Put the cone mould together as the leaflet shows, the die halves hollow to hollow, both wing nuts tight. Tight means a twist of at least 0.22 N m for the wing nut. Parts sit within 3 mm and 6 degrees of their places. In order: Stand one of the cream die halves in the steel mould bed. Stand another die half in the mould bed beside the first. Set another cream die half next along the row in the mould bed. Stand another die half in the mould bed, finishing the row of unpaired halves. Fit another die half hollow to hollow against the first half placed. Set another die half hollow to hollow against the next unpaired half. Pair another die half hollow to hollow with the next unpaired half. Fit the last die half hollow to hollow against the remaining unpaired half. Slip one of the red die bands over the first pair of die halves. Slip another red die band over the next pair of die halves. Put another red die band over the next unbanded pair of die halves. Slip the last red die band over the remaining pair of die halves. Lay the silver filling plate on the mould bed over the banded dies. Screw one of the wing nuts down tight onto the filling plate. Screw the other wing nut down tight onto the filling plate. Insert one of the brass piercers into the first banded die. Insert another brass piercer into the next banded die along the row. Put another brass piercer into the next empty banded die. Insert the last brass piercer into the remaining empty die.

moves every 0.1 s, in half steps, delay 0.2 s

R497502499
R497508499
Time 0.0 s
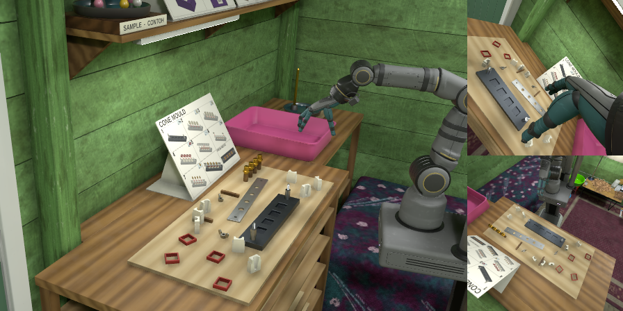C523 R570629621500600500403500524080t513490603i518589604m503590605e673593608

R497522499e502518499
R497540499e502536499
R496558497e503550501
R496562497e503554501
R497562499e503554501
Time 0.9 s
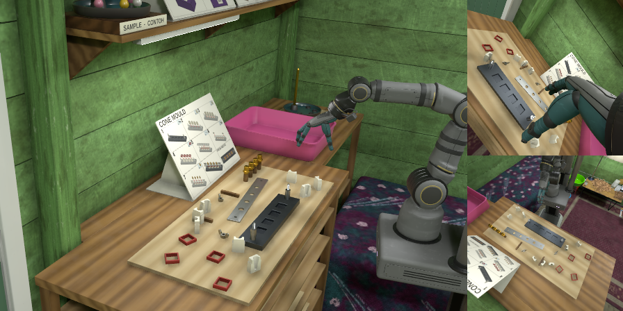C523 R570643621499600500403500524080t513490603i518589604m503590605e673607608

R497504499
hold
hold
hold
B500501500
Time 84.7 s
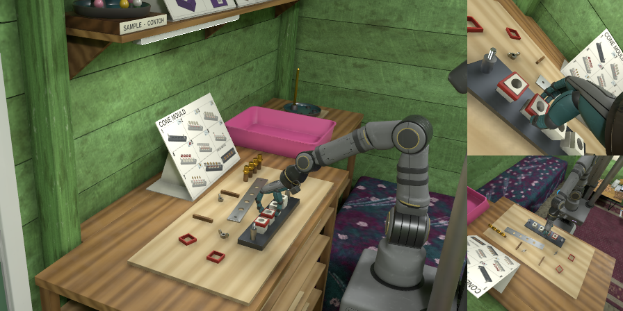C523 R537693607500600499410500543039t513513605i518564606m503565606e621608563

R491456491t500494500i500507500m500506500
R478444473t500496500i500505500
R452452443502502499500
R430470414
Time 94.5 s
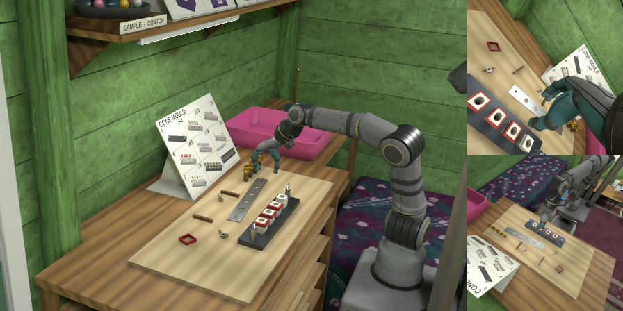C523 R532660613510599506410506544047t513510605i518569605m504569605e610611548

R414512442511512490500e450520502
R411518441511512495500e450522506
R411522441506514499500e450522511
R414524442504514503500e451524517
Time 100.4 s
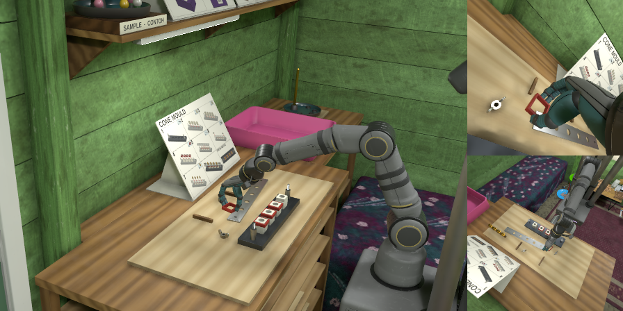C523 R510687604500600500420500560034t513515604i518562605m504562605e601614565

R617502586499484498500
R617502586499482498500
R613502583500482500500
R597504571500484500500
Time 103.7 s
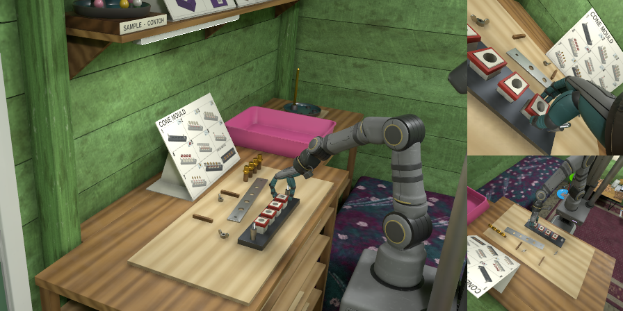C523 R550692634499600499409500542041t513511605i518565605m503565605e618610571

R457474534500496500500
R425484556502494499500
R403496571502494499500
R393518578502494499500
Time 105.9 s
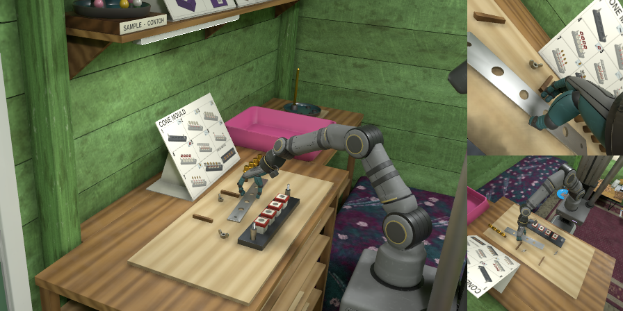C523 R525703653500600500407499536040t513513605i518565605m503565605e599626593

Rt500507499i499496499m500497499
Rm500498499
hold
hold
Ri500496500
Rm500497500
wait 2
R500504500497500499500
R500500500496500497500
R502494499
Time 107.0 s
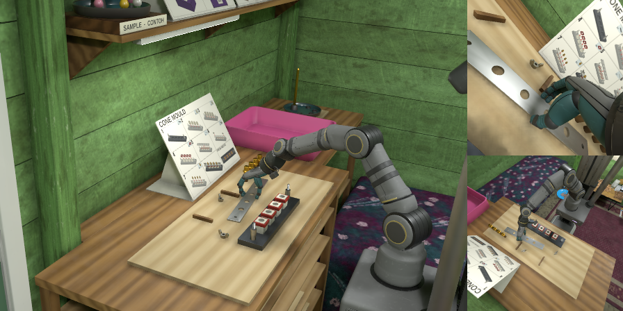C523 R525703653499600500407499536038t513514604i518564605m503565605e599626593

R503490501t500506500i500495500m500496500
R503484501t500505500i500495500m500496500
R500478500t500504500m500496500
R500478500t500506499i500495499m500496499
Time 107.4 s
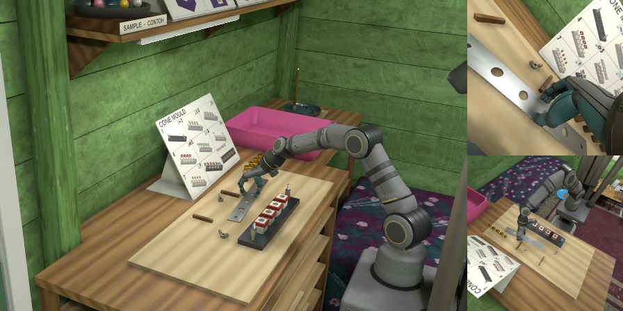C523 R525701653500600499407501536027t513520604i517559605m503561605e599626593

R500484500t500500501i500498500m500498500
Rt500502500i500496500m500496500
Rt500502501
Rt500504500i500496500m500496500
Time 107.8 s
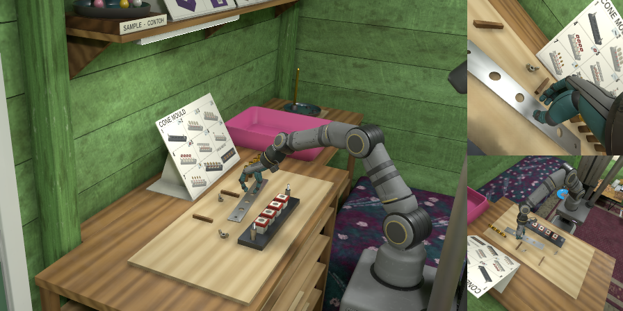C523 R525698653500600499407501536021t513523604i517556605m503558605e599625592

Ri500496500m500496500
Rt500504500i500496500m500496500
Rt500504500i500496500m500496500
Rt500504500i500496500m500496500
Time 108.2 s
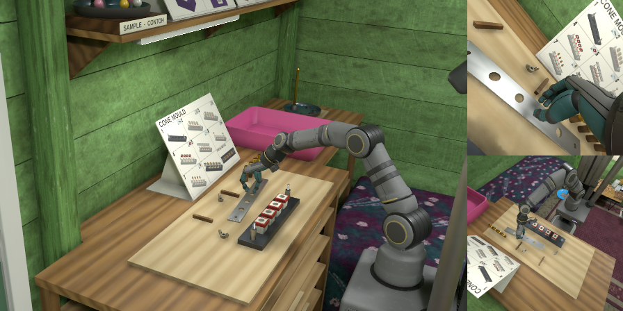C523 R525698653500600499407501536012t513527604i517551605m503553605e599625592

Rt500504500i500496500m500496500
Rt500504500i500496500m500496500
Rt500504500i500495500m500496500
R499504498t500495500i500506500m500504500
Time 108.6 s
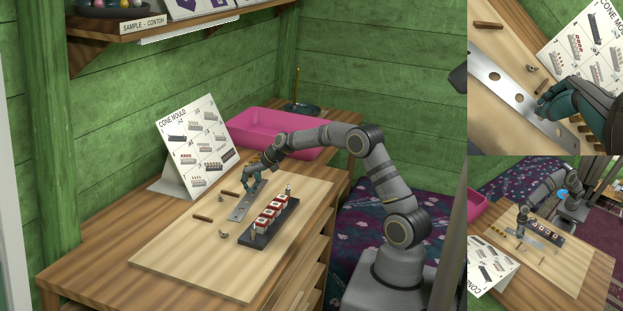C523 R525698653500600499407501536003t513532605i517546605m503548605e599625592

R497510493501500502500t499488500i500513500m500511500
R496514487501502502500t499483500i500518500m500515500
R497512488t500486500i500514500m500513500
hold
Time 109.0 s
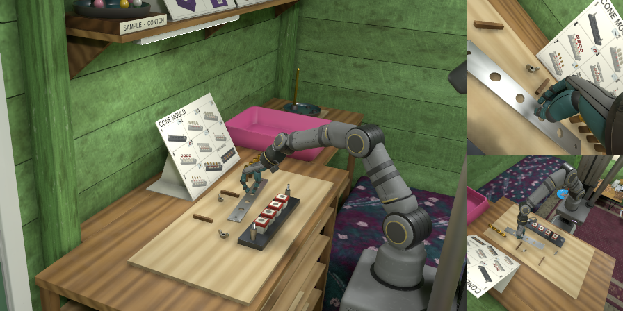C523 R525699652500600499407500537020t512523605i517556605m503556605e599625591

R499504498
hold
hold
hold
R500512500502500499500
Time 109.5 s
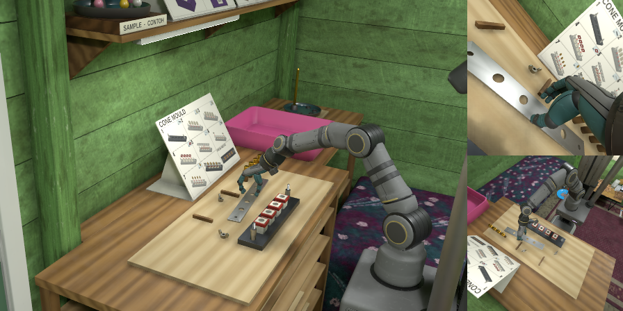C523 R524700651500600499407500537036t513515605i518564605m503564605e599625591

R500520500
R500524500
R498520501
hold
hold
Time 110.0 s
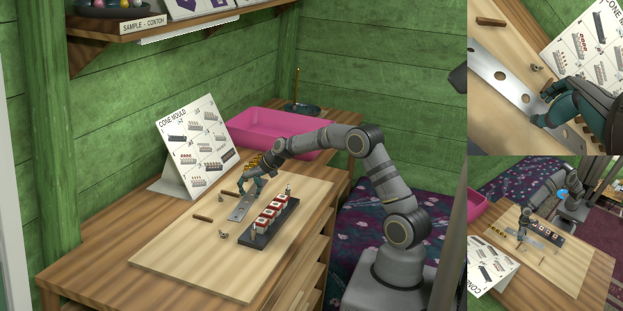C523 R524702651500600500407500537036t513515605i518564605m503564605e599625591

R500506500
Rt500506500i500495500m500496501
Rm500501501
Rt500506500i500501500
Rt500506500i500502500m500501500
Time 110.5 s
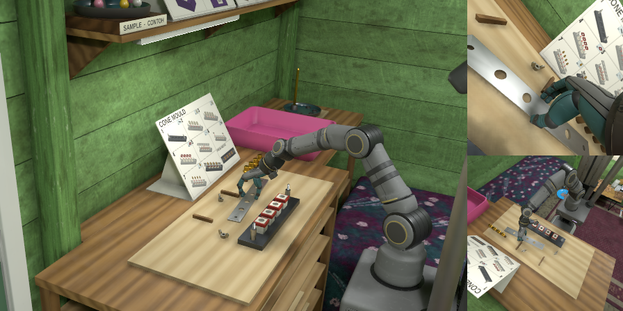C523 R524703651500600500407500537033t513516605i518561605m503563605e598625592

Rt500505500
Rt500505500
Rt500506500
Rt500507500
Rt500506498i500497499m500498499
Rt501516495i500490498m500494498
Rt502526490i500484496m500491497
Rt503529489i500484496m500490498
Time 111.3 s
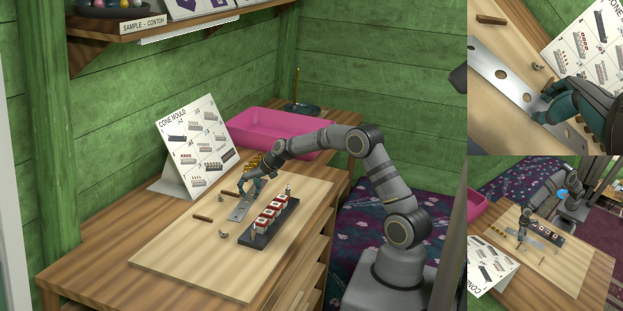C523 R524703651500600500407500537030t513520605i518562605m503564605e598625592

hold
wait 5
R500502500
R500494500
R500484500
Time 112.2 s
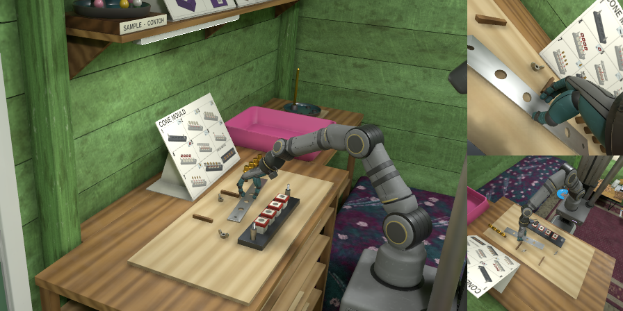C523 R524703651499600500407499537030t513521605i518561605m504565605e599625592

R501476502
R500470500
R500470500
R500478500
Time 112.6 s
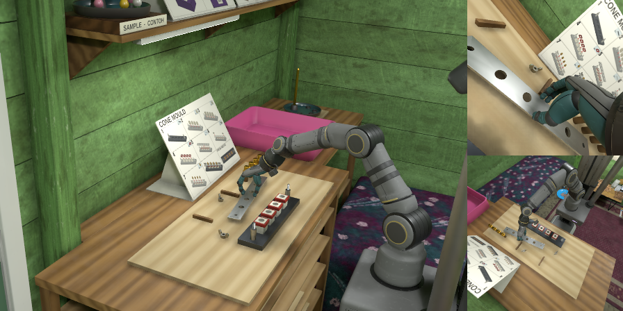C523 R524699651500600500407500537029t512521605i518562605m504565606e599625591

hold
hold
hold
R502470499
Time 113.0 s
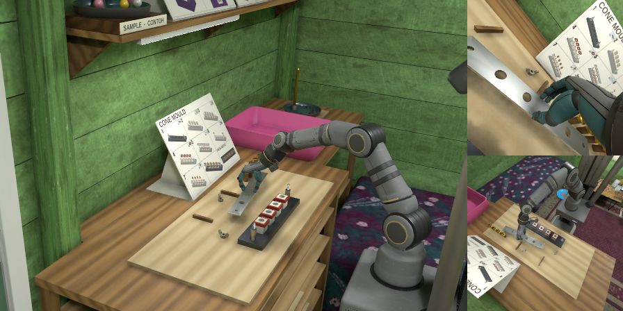C523 R524696651500600500407500537029t512521605i518562605m504565606e599624590

R502438495
R511416477500502500500
R520420455500504500500
R532444429500506500500
R539468410499508503500
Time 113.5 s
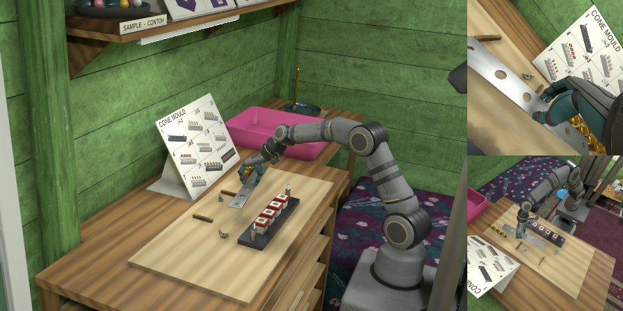C523 R524688650500600500407500537029t512521605i518562605m504565606e601621587

R543488401499508503500
R546498398499510503500
R546502398501510502500
R545504400500510500500
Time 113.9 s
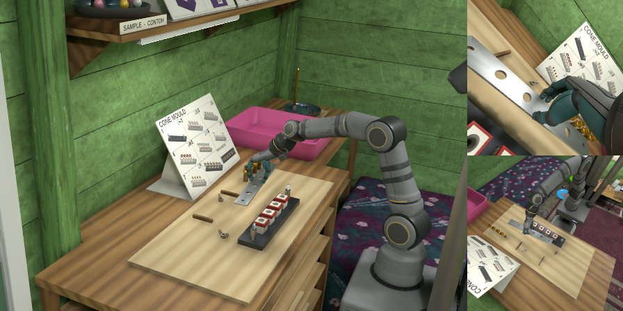C523 R531680636499600500409499541029t512521605i518562605m504565606e610613575

R539506410498508501500
R533510426498506501500
R521510452
hold
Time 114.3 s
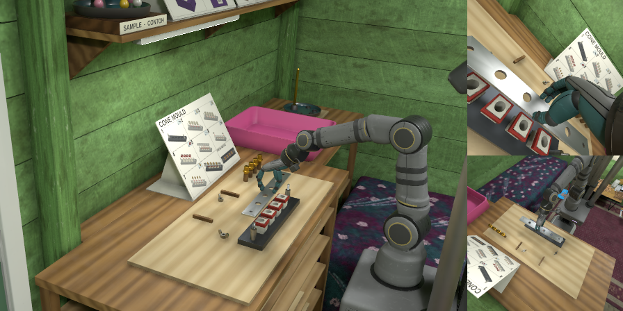C523 R539681617497600501412497547029t512521605i518562605m504565606e623608561

hold
hold
hold
hold
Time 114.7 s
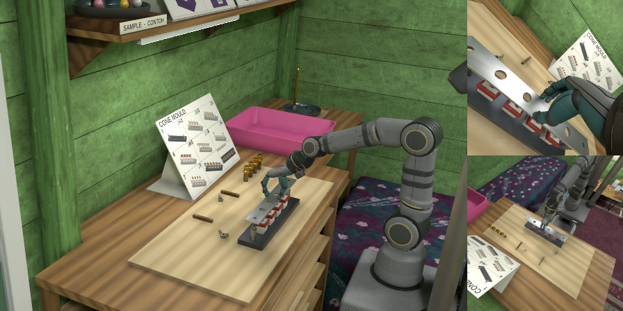C523 R541682613497600500412497548029t512521605i518562605m504565606e625608559

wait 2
R499504503500502500500
R499508503
R499514503
R500516500
R500516500503500501500
R500514500
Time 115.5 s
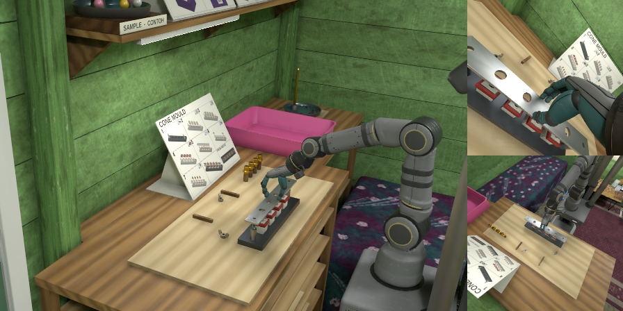C523 R541683613497600500413497549029t512521605i518562605m504565606e625608560

R500514500
R500516500500500500500
R500516500
R500516500
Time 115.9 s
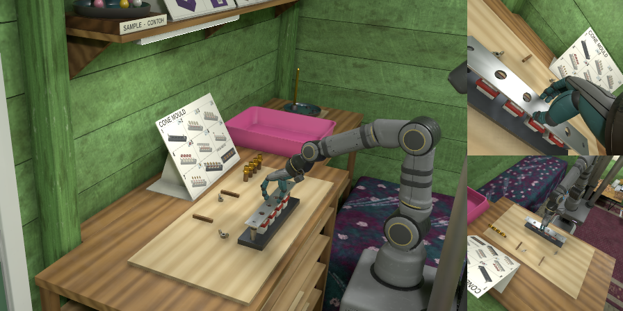C523 R541685613497600502413497549029t512521605i518562605m504565606e624608560

R500516500
R500516500
R501514502
hold
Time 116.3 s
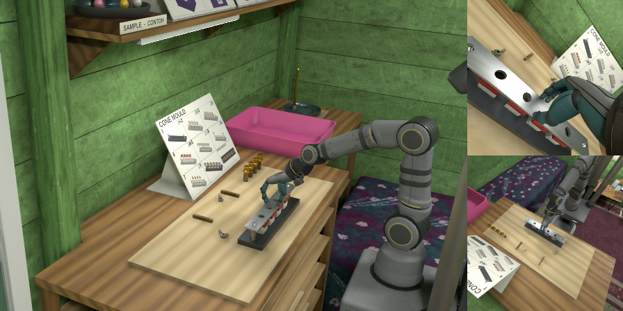C523 R541688613497600501413497549029t512521605i518562605m504565606e623608561

hold
R500502500
hold
hold
hold
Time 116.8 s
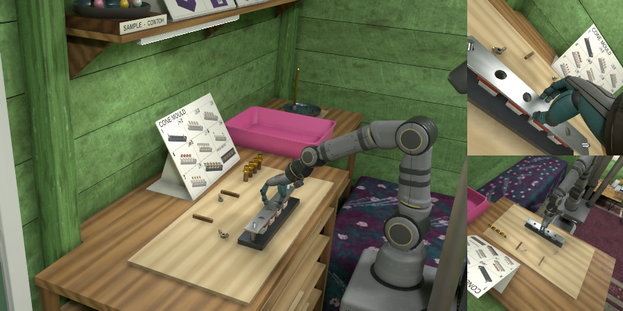C523 R541689613497600501413497549029t512521605i518562605m504565606e623608561

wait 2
Rt503526490m500490497
R498500501t502516495i499490498m500494498
Rt501498499i499502500m500502499
Rt500487500i499509500m500506500
Rt500485500i500511500m500507500
Rt500486500i500508500
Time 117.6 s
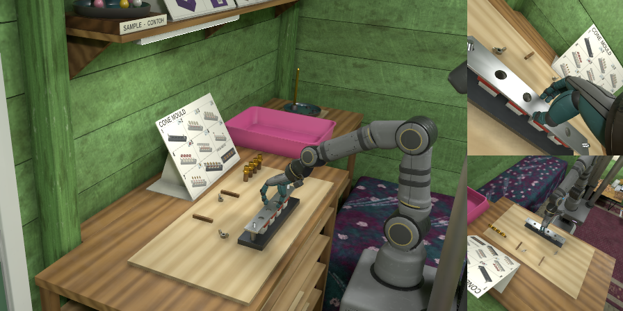C523 R541689613497600501413497549030t513521604i518562605m504565605e623608561

R500500500t500494500m500502500
R500496500
R501488502
R496480497500496500500t500504500i500497500m500497500
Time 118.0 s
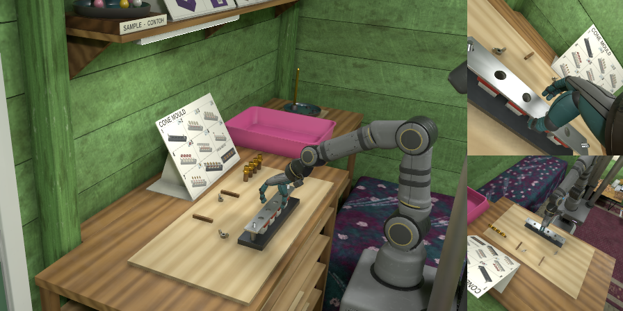C523 R541689613497600501413497549052t512506604i518571605m504572605e623608561

R473484482500478500500t500506500i500495500m500495500
R444492463499456498500i500495500m500495500
R414500442501432497500t500505500i500495500m500495500
R394502427501416497500t500504500i500495500m500495500
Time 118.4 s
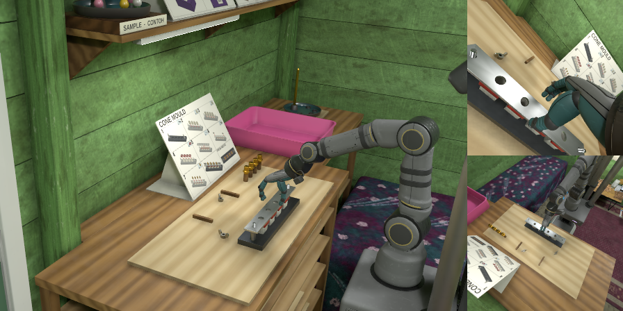C523 R537686610497600501408497539044t512511605i517567605m504568605e622608562

R383502419501406497500t500504500i500495500m500495500
R379504416499404498500t501500500i500499500m500499500
R383520419497406499500t501507499i500495499m500497499
R395542424497414499500t500501500i500499500m500499500
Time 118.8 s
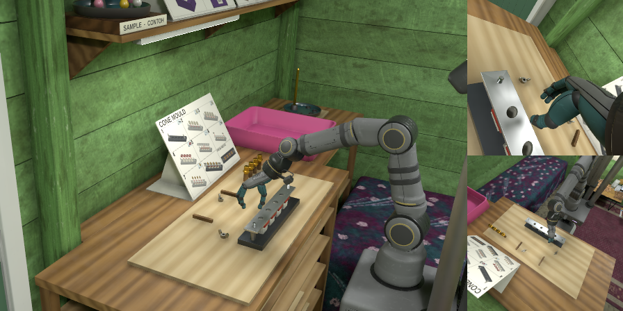C523 R518686598500600501401500487035t513515605i517562605m504563605e608612569

R426564447498438501500t500505500i500497500m500498500
R457574470498464501500t499499500i500501500m500500501
R483556488i500501500
Rm500501500
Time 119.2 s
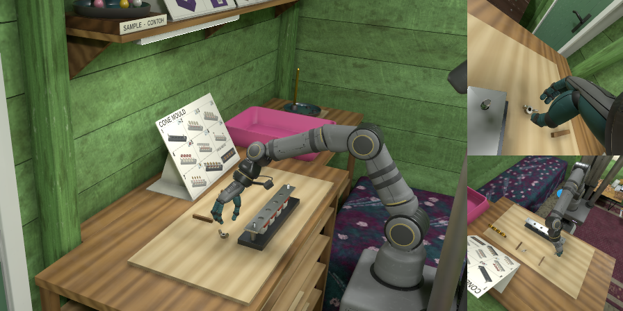C523 R503694587500600500414500449030t513518604i517560605m504561605e593621577

R500510500501500502500
R501504502
hold
hold
